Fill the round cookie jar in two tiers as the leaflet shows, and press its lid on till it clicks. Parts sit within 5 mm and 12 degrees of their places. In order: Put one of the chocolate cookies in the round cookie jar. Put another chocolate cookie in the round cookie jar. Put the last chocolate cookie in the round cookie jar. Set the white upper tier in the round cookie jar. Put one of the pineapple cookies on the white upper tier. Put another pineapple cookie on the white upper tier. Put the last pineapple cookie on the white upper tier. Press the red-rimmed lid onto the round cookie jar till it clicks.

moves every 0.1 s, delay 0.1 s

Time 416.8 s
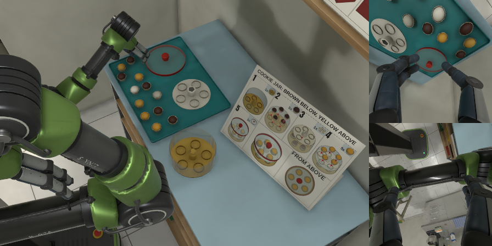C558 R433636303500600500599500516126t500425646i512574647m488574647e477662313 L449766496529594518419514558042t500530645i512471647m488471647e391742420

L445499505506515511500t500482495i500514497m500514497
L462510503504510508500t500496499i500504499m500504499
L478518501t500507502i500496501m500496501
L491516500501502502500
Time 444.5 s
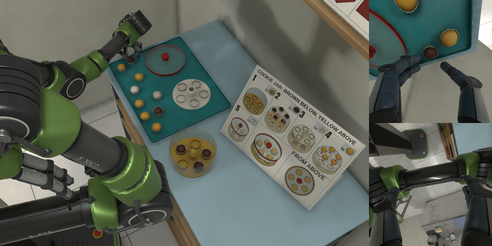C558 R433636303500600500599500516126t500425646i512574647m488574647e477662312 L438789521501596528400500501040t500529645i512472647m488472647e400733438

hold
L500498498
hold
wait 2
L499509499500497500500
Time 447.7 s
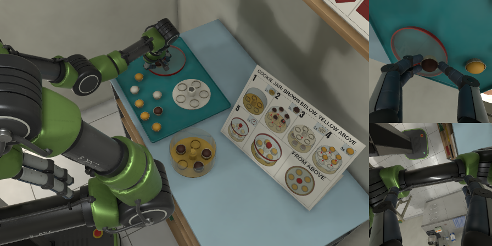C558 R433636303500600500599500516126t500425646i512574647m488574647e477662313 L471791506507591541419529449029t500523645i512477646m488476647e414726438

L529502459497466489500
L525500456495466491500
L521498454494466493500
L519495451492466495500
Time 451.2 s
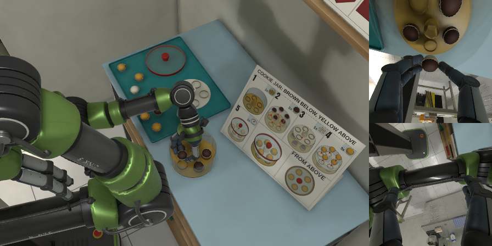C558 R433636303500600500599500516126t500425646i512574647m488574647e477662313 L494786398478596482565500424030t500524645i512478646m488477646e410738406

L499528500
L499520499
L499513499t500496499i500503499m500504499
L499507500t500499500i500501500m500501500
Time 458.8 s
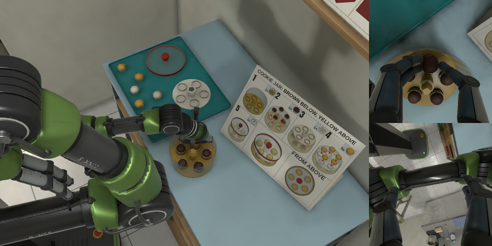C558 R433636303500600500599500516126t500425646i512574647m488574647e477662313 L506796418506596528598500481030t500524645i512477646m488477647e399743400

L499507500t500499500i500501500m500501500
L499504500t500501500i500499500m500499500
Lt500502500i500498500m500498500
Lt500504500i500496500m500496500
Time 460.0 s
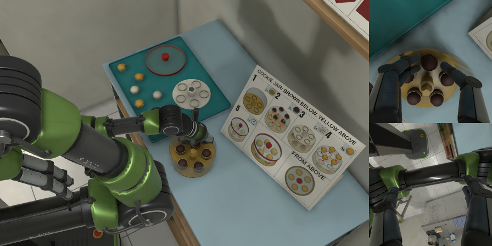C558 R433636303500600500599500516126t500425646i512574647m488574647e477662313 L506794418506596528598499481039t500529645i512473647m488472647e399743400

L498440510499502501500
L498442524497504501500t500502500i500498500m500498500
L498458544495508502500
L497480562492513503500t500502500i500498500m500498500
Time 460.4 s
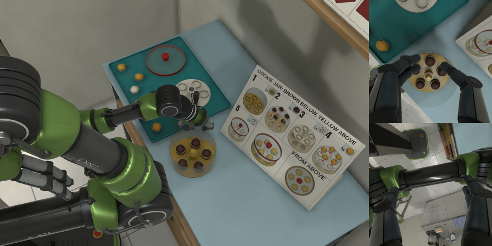C558 R433636303500600500599500516126t500425646i512574647m488574647e477662313 L506775423507596526597499478041t500530645i512472647m488472647e401742402

L497497574490516504500
L496504579488518505500
L497507579488518505500
L497509578489518505500
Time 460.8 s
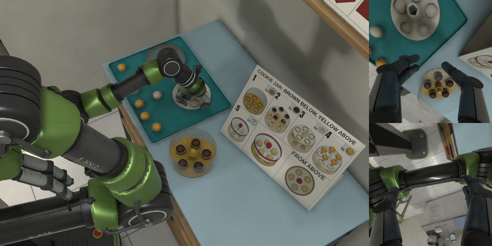C558 R433636303500600500599500516126t500425646i512574647m488574647e477662312 L505773448505599513591501460043t500531645i512470647m488470647e406738413

L497512572491516505500
L496516564493513504500
L496520547495509503500
L497524528
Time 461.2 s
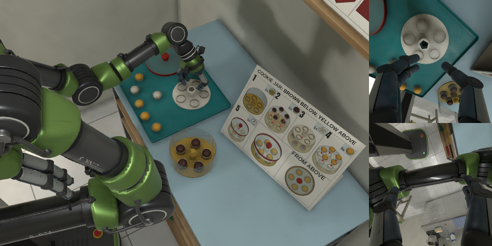C558 R433636303500600500599500516126t500425646i512574647m488574647e477661313 L504778472501600501582500443044t500531645i512470647m488470647e416728430

L498520512
L499511504
L499503500
hold
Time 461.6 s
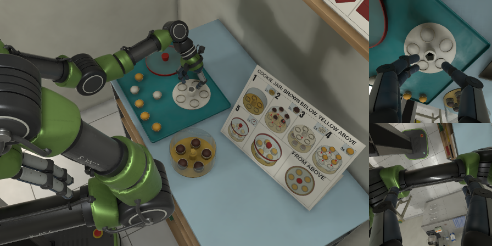C558 R433636303500600500599500516126t500425646i512574647m488574647e477661313 L503785477500600500581500441044t500531645i512470647m488470647e419723436

hold
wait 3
L500498498
hold
hold
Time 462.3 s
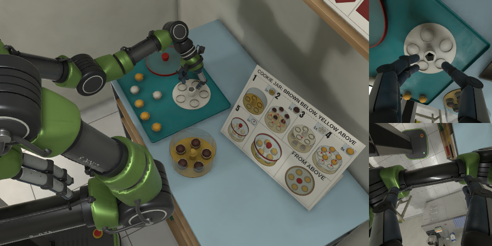C558 R433636303500600500599500516126t500425646i512574647m488574647e477662313 L503785477500600500581500441044t500531645i512470647m488470647e419723436

hold
L498511499
L498523499
L498529499
L499527500
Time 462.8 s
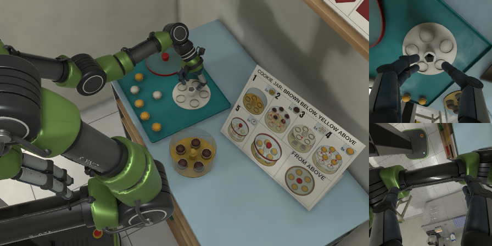C558 R433636303500600500599500516126t500425646i512574647m488574647e477662313 L503788477500600500581500441044t500531645i512470647m488470647e419723436

L499519500
L498513499t500496500i500504500m500505500
L498507498t500488500i500512500m500512500
Lt500488500i500512500m500512500
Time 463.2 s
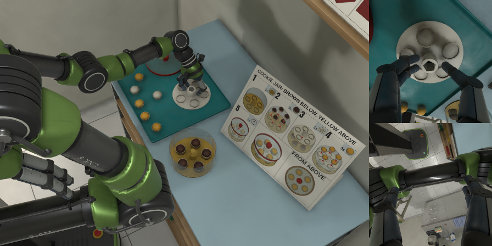C558 R433636303500600500599500516126t500425646i512574647m488574647e477661313 L503796477500600500581500441042t500530645i512471647m488471647e421722437

L499500499t500497499i500502499m500503499
Lt500493497i500505498m500506498
Lt500487495i500509497m500510496
Lt500485495i500512497m500512496
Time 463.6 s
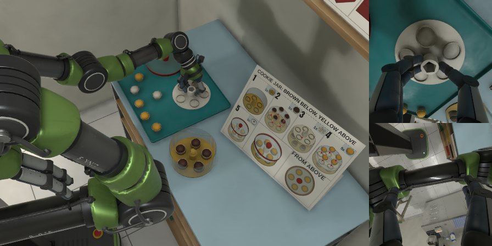C558 R433636303500600500599500516126t500425646i512574647m488574647e477661313 L503797477500600500581500441028t500523645i512478646m488478647e421721437

Lt500485495m500513496
hold
hold
hold
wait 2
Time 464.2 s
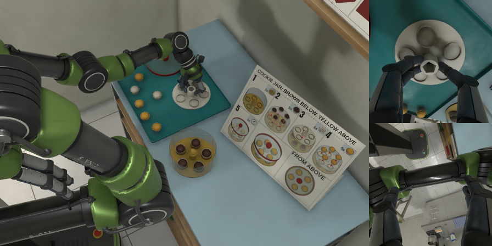C558 R433636303500600500599500516126t500425646i512574647m488574647e477661313 L503797477500600500581500441025t500521645i512479646m488479646e421721437

L498484498
L498469497
L499453493
L499445485500499500500
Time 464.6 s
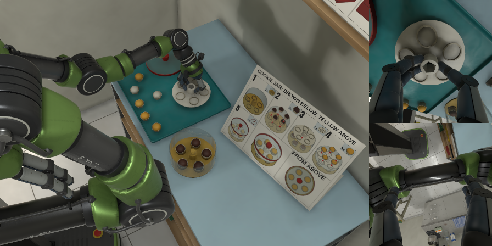C558 R433636303500600500599500516126t500425646i512574647m488574647e477661313 L503791477500600500581500441025t500521645i512479646m488479646e419723436

L499444472500497500500
L498449459500496500500
L498458447500495501500
L498466440500495501500
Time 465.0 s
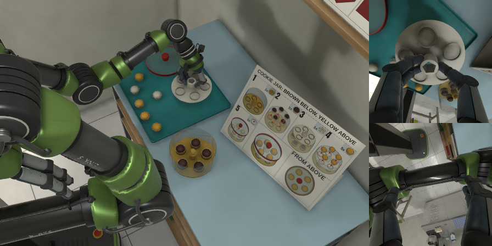C558 R433636303500600500599500516126t500425646i512574647m488574647e477661313 L503773467501600500583500444025t500521645i512479646m488479646e416728431

L499476435500495500500
L499484433500495500500
L499492432499494500500
L498497432499494500500
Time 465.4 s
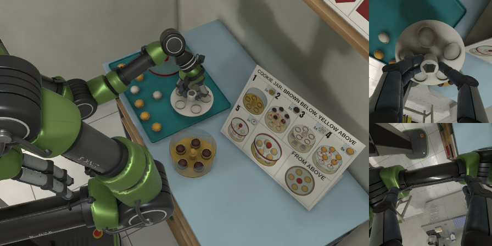C558 R433636303500600500599500516126t500425646i512574647m488574647e477662313 L503765445500600501586500449025t500521645i512479646m488479646e413734420

L498503431499495500500
L498508432500495500500t500486495i500512496
L498513436500496500500
L499517442500496500500
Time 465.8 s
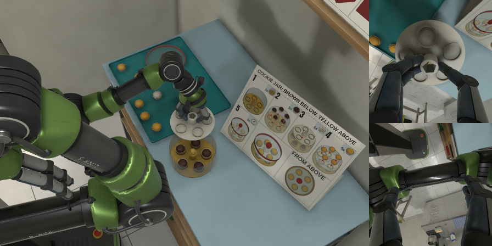C558 R433636303500600500599500516126t500425646i512574647m488574647e477662313 L503767421500600500589500455025t500521645i512479646m488479646e408738410

L499521456
L499523471
L498517485
hold
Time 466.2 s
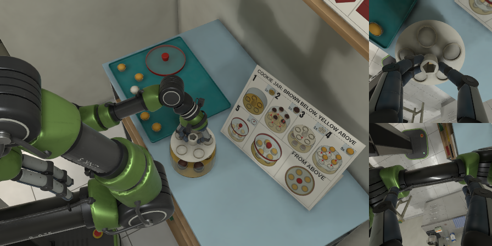C558 R433636303500600500599500516126t500425646i512574647m488574647e477662313 L503774407500600500591500458025t500521645i512479646m488479646e404740403

hold
hold
L499499500
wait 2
L500499501
L500500501
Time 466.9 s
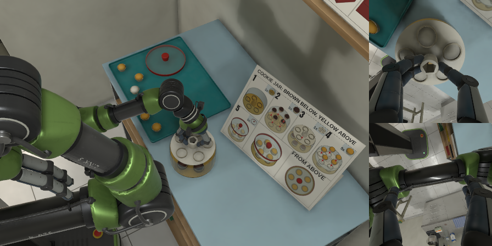C558 R433636303500600500599500516126t500425646i512574647m488574647e477662313 L503776406500600500591500458025t500521645i512479646m488479646e404741403

hold
hold
hold
L498509500500498500500
L498519500500497500500
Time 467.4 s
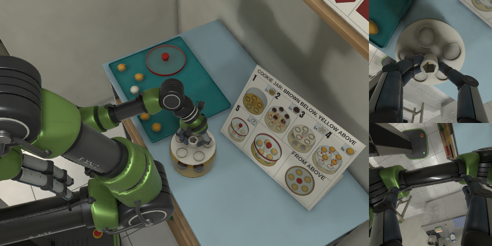C558 R433636303500600500599500516126t500425646i512574647m488574647e477662313 L503776406500600500591500458025t500521645i512479646m488479646e404741403

L498525500500497500500
L498523500
L499519500
L499515500
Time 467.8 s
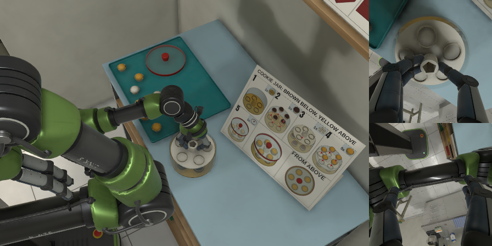C558 R433636303500600500599500516126t500425646i512574647m488574647e477662313 L503784406500600500592500460025t500521645i512479646m488479646e402741403

L499512500
L499510500
L499507500
L499506500
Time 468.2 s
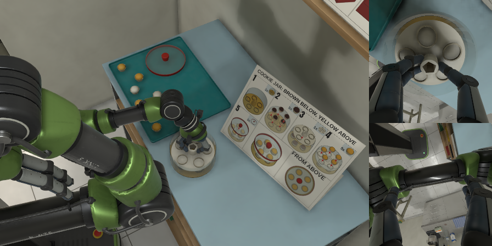C558 R433636303500600500599500516126t500425646i512574647m488574647e477662313 L503789406500600500592500461025t500521645i512479646m488479646e401742403

hold
hold
hold
Lt500490497i500509497m500510497
L499498500t500497499i500503499m500503499
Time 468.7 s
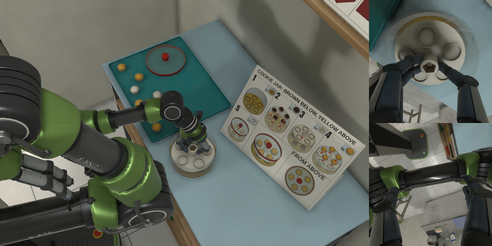C558 R433636303500600500599500516126t500425646i512574647m488574647e477662313 L503790406500600500592500460025t500521645i512479646m488479646e401742402

Lt500501500i500499500m500499500
Lt500502500i500498500m500498500
Lt500503500i500497500m500497500
Lt500504500i500496500m500496500
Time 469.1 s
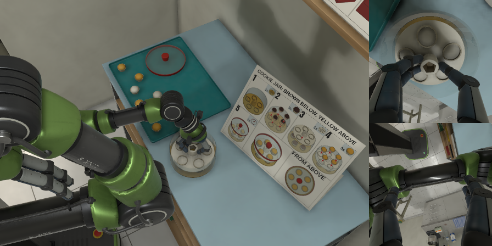C558 R433636303500600500599500516126t500425646i512574647m488574647e477662313 L503790406500600500592500461029t500524645i512477646m488477646e401742403

Lt500506500i500493500m500494500
Lt500505500
Lt500504500m500496500
L499493499
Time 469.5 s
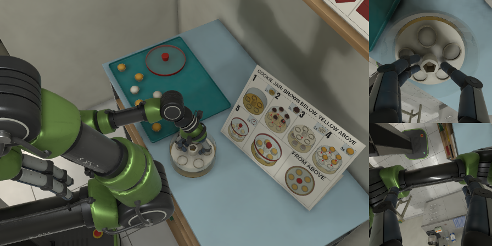C558 R433636303500600500599500516126t500425646i512574647m488574647e477662313 L503790406500600500592500461041t500529645i512471646m488471647e401742403

L499481499
L498467501
L495454505
L486455515500503500500
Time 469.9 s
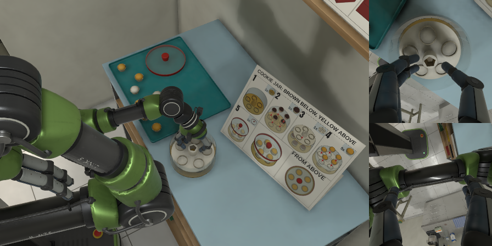C558 R433636303500600500599500516126t500425646i512574647m488574647e477662313 L503783407500600500592500460044t500531645i512470646m488470647e402742403

L472469531501507500500
L459488544501511500500t500499500i500501500m500501500
L452501553501515500500t500494499i500505499m500505499
L451508555501517500500t500498500i500502500m500502500
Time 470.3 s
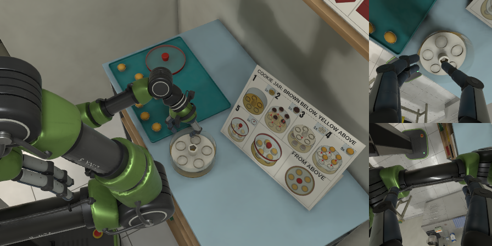C558 R433636303500600500599500516126t500425646i512574647m488574647e477662313 L493773417501600501588500453043t500530645i512471646m488470647e398743405

L451510555501518499500t500493499i500506499m500506499
L451511554501518499500t500502501i500499501m500499501
L451512554501518499500t500502501
L452513554502518500500
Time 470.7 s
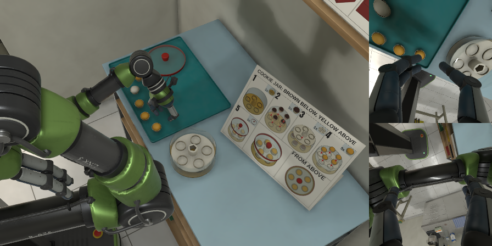C558 R433636303500600500599500516126t500425646i512574647m488574647e477662313 L476777437503600502576499435036t500527645i512474646m488474646e388745408

L452515553502518500500m500499500
L455517550501516500500
L459518546501513500500
L466519537501509500500
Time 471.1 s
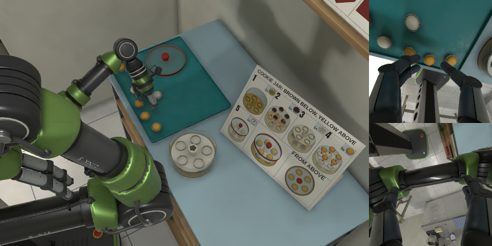C558 R433636303500600500599500516126t500425646i512574647m488574647e477662313 L460782455504600502561499421039t500529646i512472647m488472647e383746411

L476520526
L485518515
L492511507
hold
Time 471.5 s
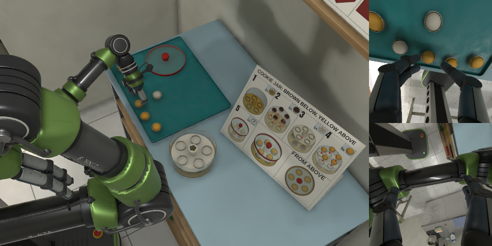C558 R433636303500600500599500516126t500425646i512574647m488574647e477662313 L452789464505600503556500417039t500529646i512472647m488472647e382746413

hold
hold
L499510499
L499520499
L499524499
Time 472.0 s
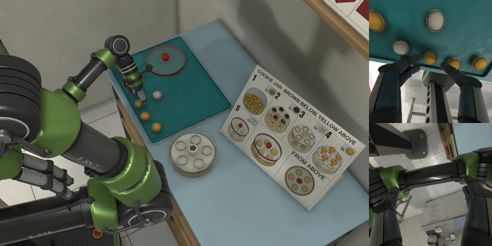C558 R433636303500600500599500516126t500425646i512574647m488574647e477662313 L451790464504600503556500417039t500529646i512472647m488472647e381746413

L499521500
L499515500
L499510499t500496500i500505500m500505500
L499506499t500495500i500506500
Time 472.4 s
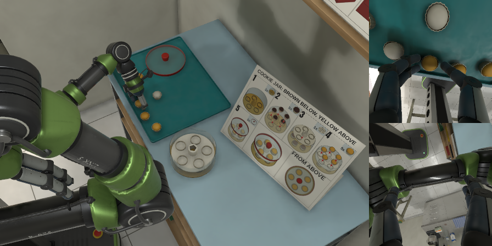C558 R433636303500600500599500516126t500425646i512574647m488574647e477662313 L451798464504600503556500417039t500529646i512472647m488472647e381746413

Lt500495500m500505500
Lt500499500i500501500m500501500
Lt500496499i500504499m500504499
Lt500494498i500505498
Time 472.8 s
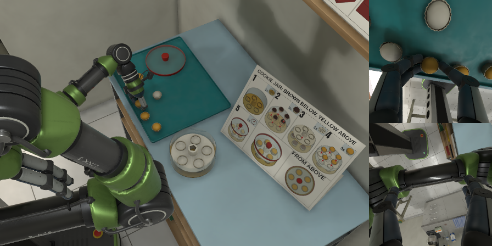C558 R433636303500600500599500516126t500425646i512574647m488574647e477662313 L451800464504600503556500417031t500525646i512477647m488477647e381746413

Lt500497499i500503499m500503499
Lt500497499i500503499
Lt500497499
Lt500496499m500503499
L499497499i500504499
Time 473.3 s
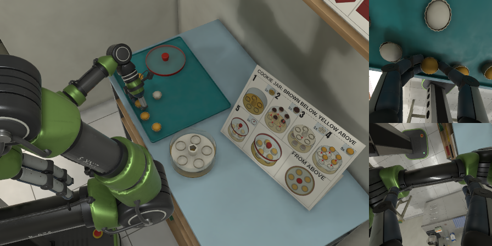C558 R433636303500600500599500516126t500425646i512574647m488574647e477662313 L451800464504600503556500417028t500523645i512478646m488478646e381746413

L499486499
L501473498
L508460493500498500500
L517455484500494500500
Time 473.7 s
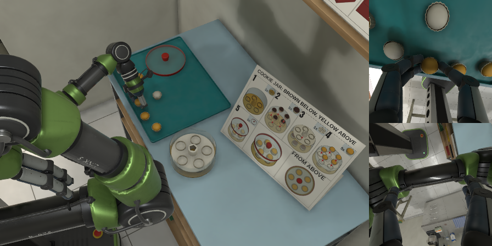C558 R433636303500600500599500516126t500425646i512574647m488574647e477662313 L451796464504600503556500417028t500523645i512478646m488478646e381746413

L532461471500486500500t500495499
L545471461500479500500m500503499
L553479454500473500500m500504499
L556483451500471499500i500505499
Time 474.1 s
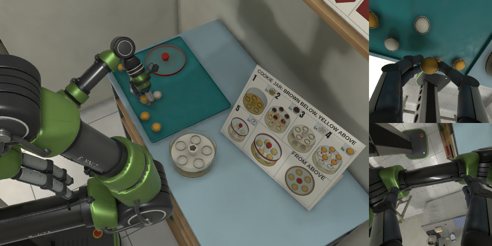C558 R433636303500600500599500516126t500425646i512574647m488574647e477662313 L461783456503600504567501426028t500523645i512478646m488478646e383746412

L556484450500470499500t500495499
L556486450500470498500
L555487452500470498500
L554490453500472498500
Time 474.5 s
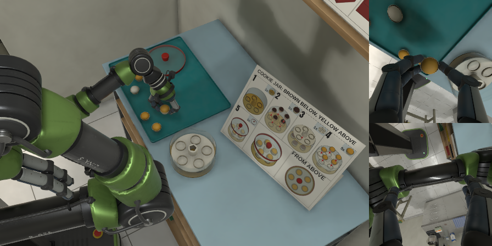C558 R433636303500600500599500516126t500425646i512574647m488574647e477662313 L481778440501600505589501454027t500523645i512478646m488478646e389745409

L550493456500477499500
L545497460500482499500
L535502469500489499500
L525507477500494499500
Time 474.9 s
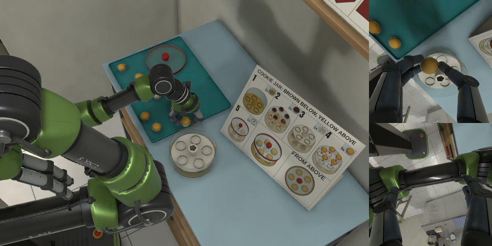C558 R433636303500600500599500516126t500425646i512574647m488574647e477662313 L499775425500600505598501482027t500523645i512478646m488478646e400742406

L513506487
hold
hold
hold
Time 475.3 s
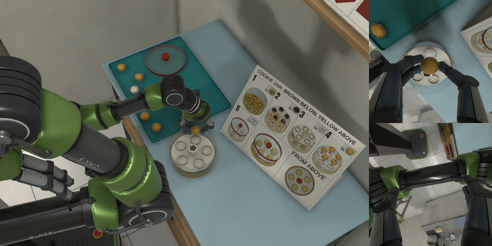C558 R433636303500600500599500516126t500425646i512574647m488574647e477662313 L506777419500600505599500487027t500523645i512478646m488478646e405740404

hold
L500512500
L500524501
L499531501
L498529501
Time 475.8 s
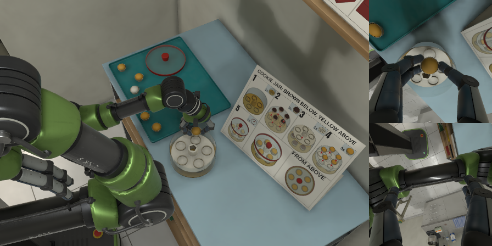C558 R433636303500600500599500516126t500425646i512574647m488574647e477662313 L506781419501600505599500487027t500523645i512478646m488478646e404740404

L498523500
L498517500t500496499i500504499m500503499
L499510499t500499500i500501500m500501500
Lt500501500i500499500m500499500
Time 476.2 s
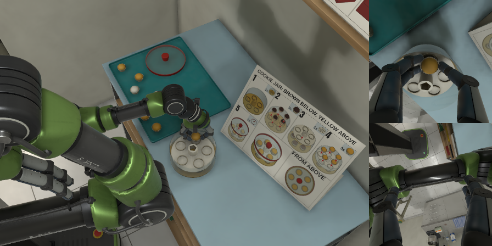C558 R433636303500600500599500516126t500425646i512574647m488574647e477662313 L506790419501600505599500487027t500523645i512478646m488478646e403741404

Lt500502500i500498500m500498500
L499500500t500503500i500497500m500496500
Lt500504500i500496500m500496500
hold
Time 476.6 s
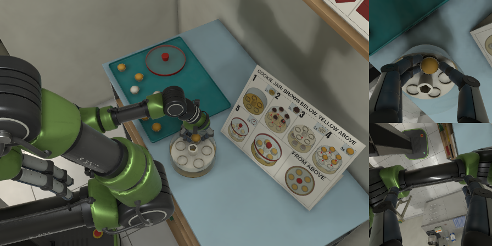C558 R433636303500600500599500516126t500425646i512574647m488574647e477662313 L506791419501600505599500487032t500525645i512476647m488476646e403741404

Li500497500
L499497500t500501500m500499500
L499486500t500501500
L499473500
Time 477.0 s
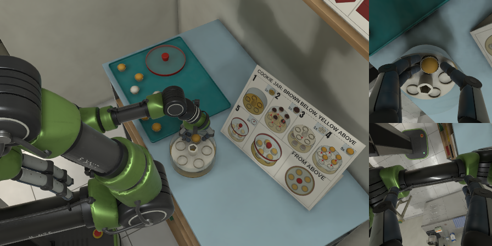C558 R433636303500600500599500516126t500425646i512574647m488574647e477662313 L506791419501600505599500487038t500528645i512473647m488473646e403741404

L498457500
L495449502500502500500
L481451509499506500500
L464462517497511501500
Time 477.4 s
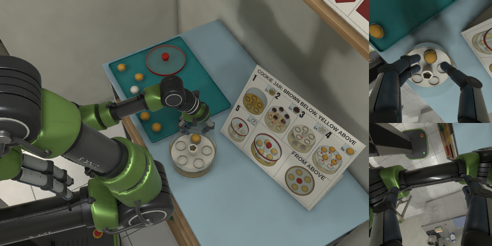C558 R433636303500600500599500516126t500425646i512574647m488574647e477662313 L505777419501600505599499486039t500529645i512472647m488473646e404741404

L447480525496515502500
L439497530495518502500
L437514531495519502500
L441527529495519503500
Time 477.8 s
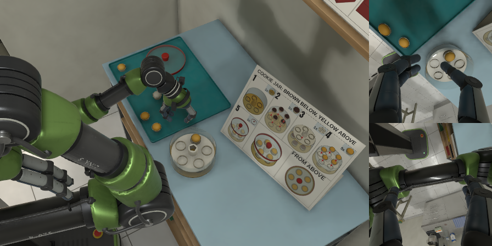C558 R433636303500600500599500516126t500425646i512574647m488574647e477662313 L488770428501600501595500468039t500529645i512472647m488473646e395743407

L451536523496517503500
L463540517497514502500
L477539511
L486533506499504501500
